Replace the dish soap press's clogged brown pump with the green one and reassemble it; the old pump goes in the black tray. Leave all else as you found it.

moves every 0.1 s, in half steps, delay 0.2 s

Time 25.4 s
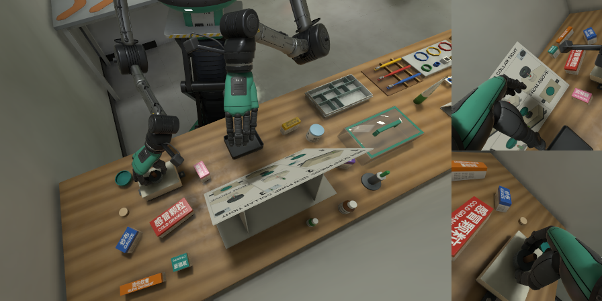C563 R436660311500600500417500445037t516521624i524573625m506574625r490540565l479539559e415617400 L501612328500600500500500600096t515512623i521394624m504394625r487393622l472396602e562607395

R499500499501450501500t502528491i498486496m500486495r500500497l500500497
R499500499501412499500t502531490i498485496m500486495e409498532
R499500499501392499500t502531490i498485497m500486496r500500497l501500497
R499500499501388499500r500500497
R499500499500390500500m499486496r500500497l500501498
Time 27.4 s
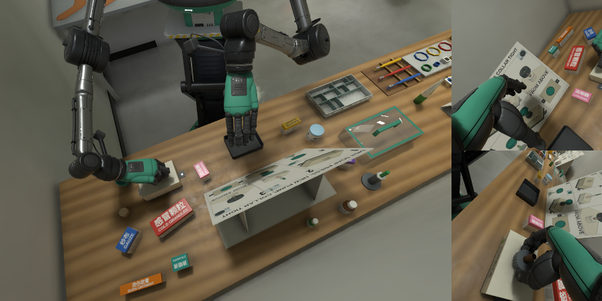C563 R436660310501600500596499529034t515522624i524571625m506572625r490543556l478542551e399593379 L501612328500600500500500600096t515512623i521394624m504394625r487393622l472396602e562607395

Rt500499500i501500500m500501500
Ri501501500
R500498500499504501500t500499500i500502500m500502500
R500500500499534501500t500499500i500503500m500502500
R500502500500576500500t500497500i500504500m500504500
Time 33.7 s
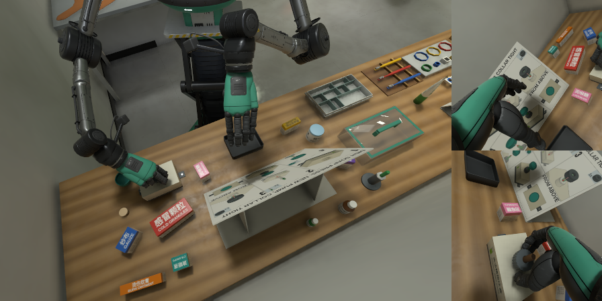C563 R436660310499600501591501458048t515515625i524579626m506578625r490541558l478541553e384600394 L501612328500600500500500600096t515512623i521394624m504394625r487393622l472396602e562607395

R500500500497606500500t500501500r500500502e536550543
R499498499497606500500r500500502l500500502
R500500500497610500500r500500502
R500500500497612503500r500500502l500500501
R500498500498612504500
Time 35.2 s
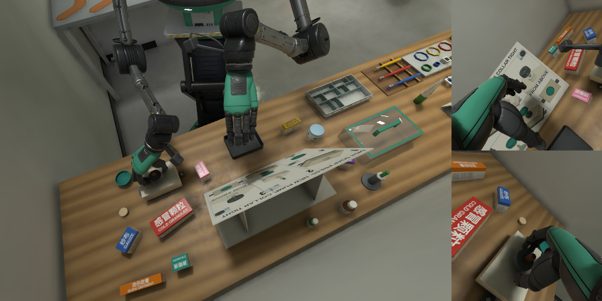C563 R436660311500600500416500445050t515514625i524579626m506579625r490540566l478539559e414616399 L501612328500600500500500600096t515512623i521394624m504394625r487393622l472396602e562607395

R500500500500498500500t500505500i500494500m500495500
Rt500505500i500494500m500495500
Rt500509498i500495499m500496499
R500500500500498500500t501522495i499491498m499490497r500500497l501500498
R500500500500482500500t502526492i499489497m499488496
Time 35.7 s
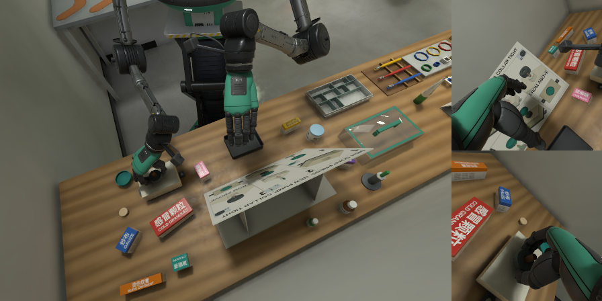C563 R436660310500600500417500444038t515520625i524573626m507573625r490540566l478539559e414616399 L501612328500600500500500600096t515512623i521394624m504394625r487393622l472396602e562607395

R499500499500442500500t501520495i499491498m500490497r500500497l501500497
R497500500501406501500t501518495i499492498m500491497r500500497e409498535
R497500500501392501500t502520495i499491498m500490497l501500498
R497500497501390499500t502522494r500500497l500500498
R499500499501388499500t502525492i499489497m500489496l500500498
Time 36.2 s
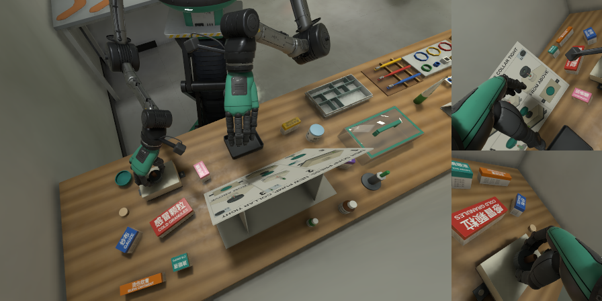C563 R436660310499600500444500417034t515522624i524571625m506572625r490540562l479539556e404617404 L501612328500600500500500600096t515512623i521394624m504394625r487393622l472396602e562607395

R499500499501390499500t501525493i499490498r500501497l500500498
R499498499501396499500t501524493l500501498
R499498499501400499500t501525493r500501498l500501498
R500498497500400497500e478454457
R500498497501400499500t501523493m500490497r500501499l500501499
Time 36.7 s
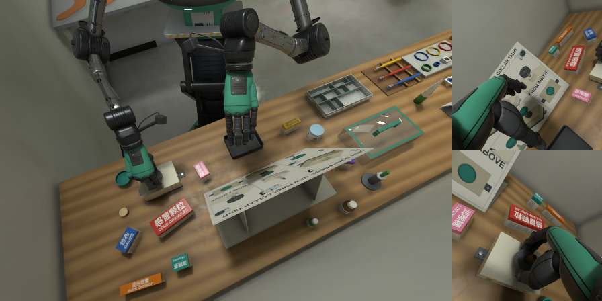C563 R436660310499600501539501408034t516522624i524571625m506571625r490540558l479540553e383607405 L501612328500600500500500600096t515512623i521394624m504394625r487393622l472396602e562607395

R500498497501396499500
R500498497501392499500
R501496499501390499500t500522494i498491498r500501499l500501499
R501496499503394500500
R503496500503428500500
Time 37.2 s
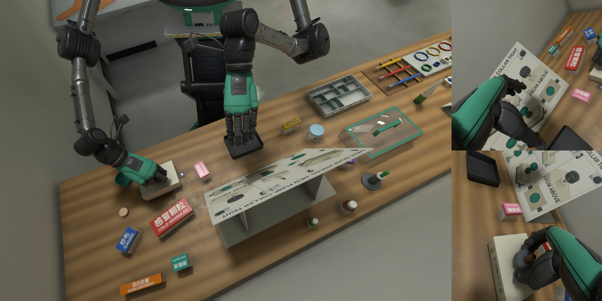C563 R436660310499600500597501478034t516522624i524571625m506571625r490541557l478541552e386598391 L501612328500600500500500600096t515512623i521394624m504394625r487393622l472396602e562607395

hold
R503496500500494500500
hold
hold
Rt500519495i499492498m500492497
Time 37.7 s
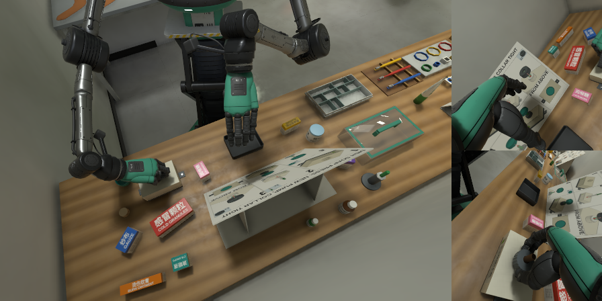C563 R436660310500600500596500529034t516522624i523571625m506571625r490542556l478542551e399592379 L501612328500600500500500600096t515512623i521394624m504394625r487393622l472396602e562607395

Rt500507499i500497500m500497500
R503496500500502500500t500499500i500501500m500501500
R501496499500510500500t500499500
R501498499500546500500t500499500i500502500m500502500
R499500499499586501500t500499500i500503500m500503500
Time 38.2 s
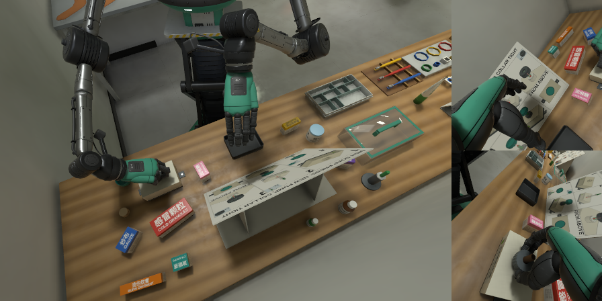C563 R437659310500600500596500528038t516519625i523572625m506572625r490542556l478542551e399592379 L501612328500600500500500600096t515512623i521394624m504394625r487393622l472396602e562607395

R497502503499606501500t500496499i500505500m500505500r500500501l500500501e413534583
R497500503499610499500t500495499i500505500m500505500r500500503l500498503
R500500503497606497500t499496500r500499504l501497504e457530571
R503500500497602500500t499499500i500502500m500502500r500498507l501499503e493550568
R501502499497602500500r500499505l500500502
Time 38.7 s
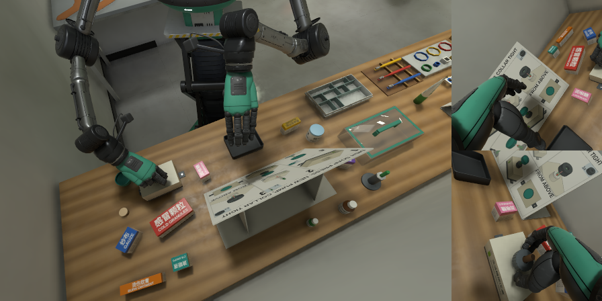C563 R436659310499600501586501449048t516514624i523578625m506578625r490542558l478541553e383599394 L501612328500600500500500600096t515512623i521394624m504394625r487393622l472396602e562607395

R500502500497604500500l500500502e532550542
R500498500497606500500r500500502
R499500501499608501500r500500502l500500502
R499500501499610501500
R500500500500612503500l500500502
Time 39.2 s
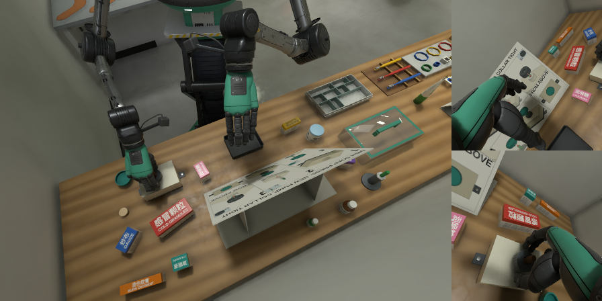C563 R436659310501600500508500400050t515514624i523579625m506579625r490540564l478540557e387612407 L501612328500600500500500600096t515512623i521394624m504394625r487393622l472396602e562607395

R501502501500612503500l501499502e597512465
R503500503500610503500e578488445
R501498501498580504500
R499498501
R499500501501508501500
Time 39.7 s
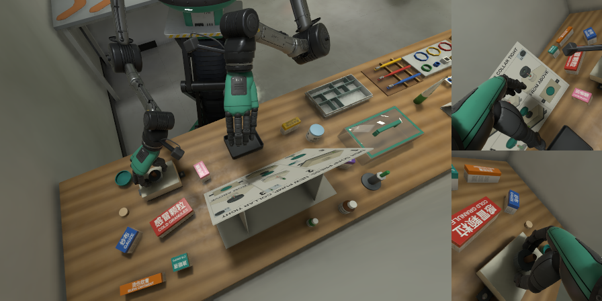C563 R436659310501600499421501439050t515514624i523579625m506579625r490541566l479539559e410617401 L501612328500600500500500600096t515512623i521394624m504394625r487393622l472396602e562607395

R499498501
Rt500501500i500499500m500499500
Rt500507500i500494500m500494500
R500500500t500504500i500496500m500496500
R500500500501498501500t501510499i500496499m500496499r500500499l500500499
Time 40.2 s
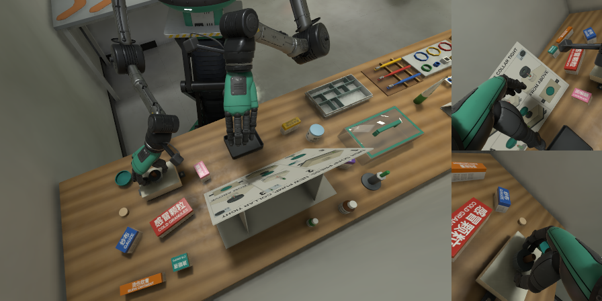C563 R436659311500600500416500445049t515515624i523578625m506578625r490541566l479539559e413616399 L501612328500600500500500600096t515512623i521394624m504394625r487393622l472396602e562607395

Rt500501500i500498500m500498500r500500501l500500501
R499498501500498500500t500502501i500496501m500496501
R497498500500498500500t500502500i500499500m500499500l500500501
R499500499500468500500t501516497i499494499m500494498r500500498l500500498e463500511
R500500500501424499500t502528492i499489497m499489496r500500497l501500497
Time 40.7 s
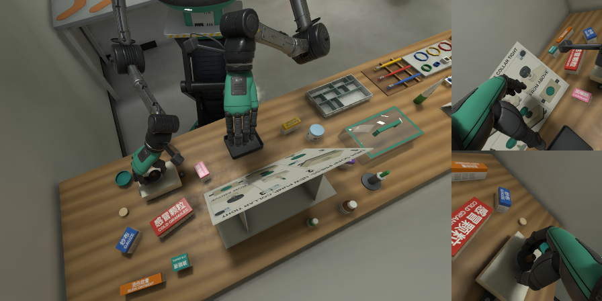C563 R436659311500600500417500444038t515520624i524573626m506573626r490540566l479539560e413616399 L501612328500600500500500600096t515512623i521394624m504394625r487393622l472396602e562607395

R497500500501396499500t502531490i499487497m499487496
R497498500501390499500t502532489i499485496m500485495r500500497l501501497
R499498499500390500500e403466518
R499498499500388500500t501530490r499500497l500500498
R499496499501392499500t501529491i498487497m499487496r499500497l500500498
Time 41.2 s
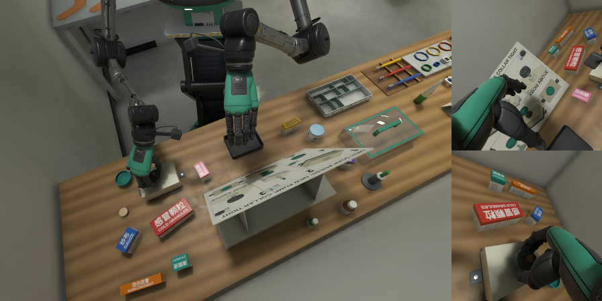C563 R436659310500600501479501402033t517523624i524571625m506572625r491540562l479540556e396614405 L501612328500600500500500600096t515512623i521394624m504394625r487393622l472396602e562607395

R499496499501396499500t500527492i498488498m499488497l500500498
R499496499500400497500t500524493i499490498m500489497r500501497l500501498
R497496497500404497500t500522494m500490497l500501498
R499494496501404499500t499519495i499492498m500491498r500501498l500501498
R500494497501396499500t499518495r500501498
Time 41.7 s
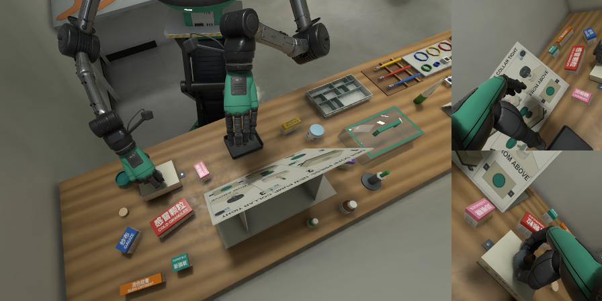C563 R436659310499600500568501426034t516523624i524571625m506572625r490541558l479540553e380602401 L501612328500600500500500600096t515512623i521394624m504394625r487393622l472396602e562607395

R501492499501392499500m500492498l500501499
R501492499501390499500t499519495m500491497r500501499
R501492499501402499500t499522494i499490498m500490497r500502499
R503490500501442499500m500489497
Rt499523494
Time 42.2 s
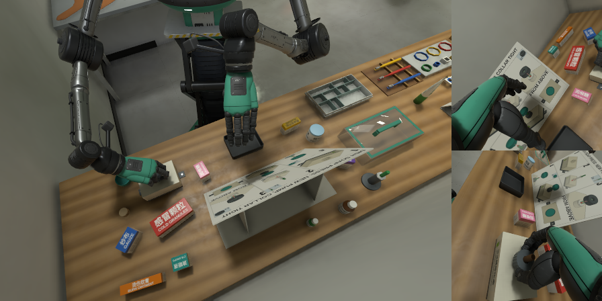C563 R436659310500600500599500513034t516523624i524572625m506572625r490542556l478542551e391596385 L501612328500600500500500600096t515512623i521394624m504394625r487393622l472396602e562607395

R503492500500496500500
Rt499522494m499490497
Rt499521494i499491498
Rt500514497i499494499m500494498
R503496500t500503500i500499500m501498500
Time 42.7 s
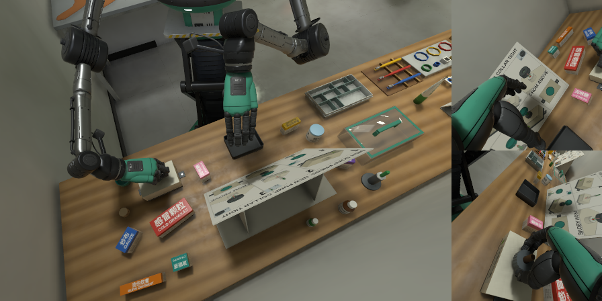C563 R436659310500600500596500529034t516523624i524571625m506572625r490543556l478542551e399592379 L501612328500600500500500600096t515512623i521394624m504394625r487393622l472396602e562607395

R503500500t500499500i500501500m501501500
R501500499499502501500t500499500i500502500m500502500
R500500500499516501500t500499500i500502500m500503500
R500502500501554501500i500503500m500503500
R497504500500590500500t499494499i500506500m500506500r500499502l500499501e418534570
R496502501499608499500t499494499m500504500r500496504l501497503
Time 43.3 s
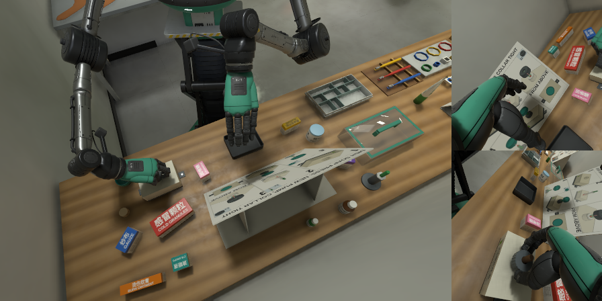C563 R437659310500600500598500519040t516519625i524573625m507575626r490543556l478542551e397593380 L501612328500600500500500600096t515512623i521394624m504394625r487393622l472396602e562607395

R498500504499608499500r500499505l500499504
R500500503497604500500t499499500r500499503l500499503e456522564
R501502501497598500500t500501500r500501504l500501504
R503502500497596500500
R503500500497596500500t500501500r500500503
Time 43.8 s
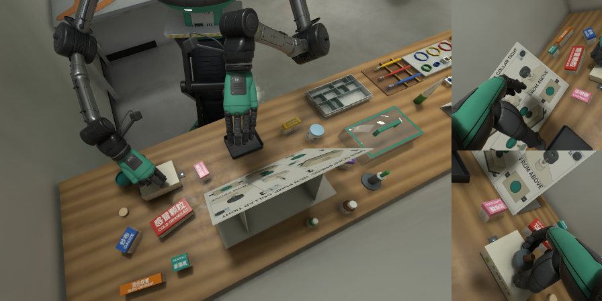C563 R436659310499600501573501432051t515513624i524579625m507579626r490541561l478540555e380600397 L501612328500600500500500600096t515512623i521394624m504394625r487393622l472396602e562607395

R500500500497600500500l500500501
R499500501499606501500r500500502
R500500500499610501500r500499502
R500500500499610501500l501499502
R499502501500610503500
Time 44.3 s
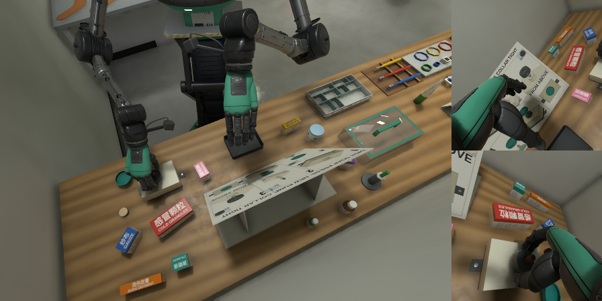C563 R436659310501600500489500401050t515514624i524579625m507579626r490541565l478540558e386609404 L501612328500600500500500600096t515512623i521394624m504394625r487393622l472396602e562607395

R500500503500612503500l501499501
R503498503500584503500
R503500503503538503500
R500500503503510503500
hold
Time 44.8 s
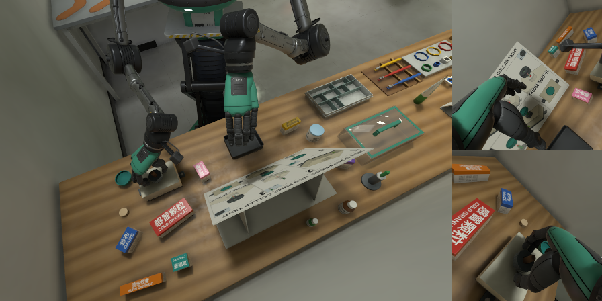C563 R436659310501600499417500444050t515514624i524579625m507579626r490540566l479539560e410615398 L501612328500600500500500600096t515512623i521394624m504394625r487393622l472396602e562607395

Ri500499500m499499500
Rt500506500i500494500m499495500
R500500500500498500500t500510500i500495500
Rt500505500i500495500m500495500
Rt500503500i500494500m500495500
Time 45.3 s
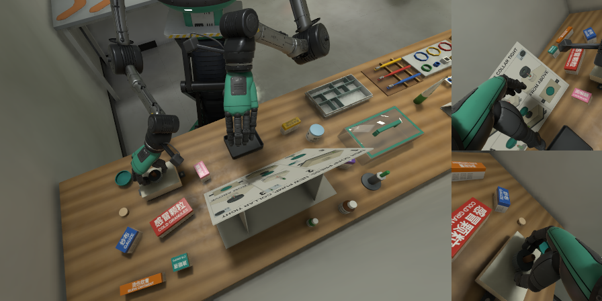C563 R436659311500600500416500445043t515517624i524576626m506576626r490540566l479539560e412615397 L501612328500600500500500600096t515512623i521394624m504394625r487393622l472396602e562607395

R500500500500498500500t499500500i500499500m500499500
Rt501513498i499494499m500495498r500500498l500500499
R500500500500470500500t502526493i498489497m500490496r500500497l500500497e466498511
R499500499501428499500t503532490i498484496m500486495
R499500499501400499500t503530490r500500497l501500497
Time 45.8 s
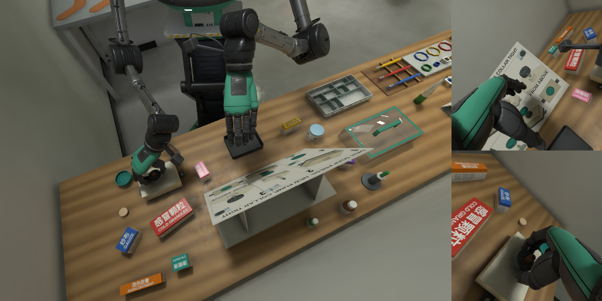C563 R436659310500600500418500442035t515522624i524572626m506572625r490540565l479539559e412615398 L501612328500600500500500600096t515512623i521394624m504394625r487393622l472396602e562607395

R499498499500390500500t503531490i498484496m500485495r500500497
R499498499500388500500t503529490i498485496m500487495l501501498e402466519
R499498499501388499500t502527492i498486497m500488497r500500497l500500498
R499498499501392499500t502524493i498487497m500489497l500500498
R500496497501398499500t501522494i499488497m500490497r499500497l500500498
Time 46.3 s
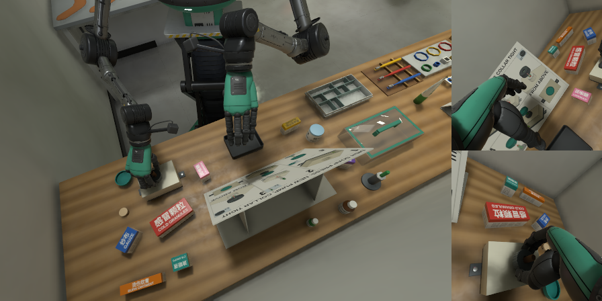C563 R436659310499600501497501400033t516523624i524572625m506571625r491540561l479540555e389611404 L501612328500600500500500600096t515512623i521394624m504394625r487393622l472396602e562607395

R501496499500400497500t501519495i499490498m500492498r499501498l500501498
R499496499500402497500t501518496i499491498m500493498e490458460
R499494499501404499500t501517496r500501499l500501499
R500494500501402499500t500516496r500501499l500501499
R503494500501396499500t500517496
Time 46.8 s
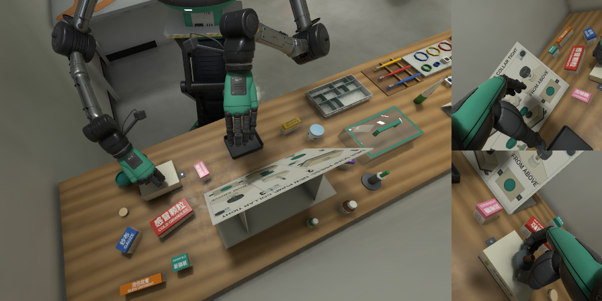C563 R436659310499600500579501438034t516522624i524572625m506571625r490541558l479540552e378599399 L501612328500600500500500600096t515512623i521394624m504394625r487393622l472396602e562607395

R503492500501392499500r500501499l500501499
R503490500500398500500t500519495i498490498m500492498r500502499
R503490500500434500500
hold
Ri499490498
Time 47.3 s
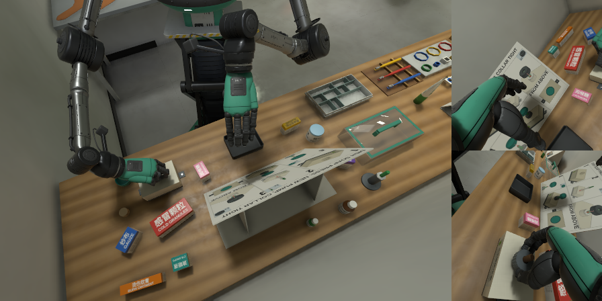C563 R436658310500600500597500524034t516522624i524572625m506571625r490543556l478542551e394593381 L501612327500600500500500600096t515512623i521394624m504394625r487393622l472396602e562607395

hold
R501492501t500514497i499493499m500494498
R501496501t500505499i499498499m500498499
R501500501t500499500i500501500m500501500
Rt500499500i500501500
